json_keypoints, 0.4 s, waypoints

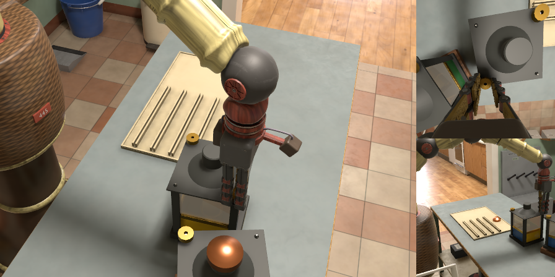R 794 -82 196, 0 0 -100, -12 99 0, 24. Base. Camera 977 -569 881, -31 62 -72, 88 47 2
{"arm": {"points": [794.1, -82.0, 315.8, 797.1, -103.4, 195.7, 791.7, -60.2, 195.8]}, "base": [0.0, 0.0, 0.000]}

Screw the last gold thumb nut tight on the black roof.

{"arm": {"points": [793.5, -81.9, 313.0, 797.3, -110.3, 193.1, 791.6, -54.2, 192.9]}, "base": [0.7, -0.1, 0.000]}
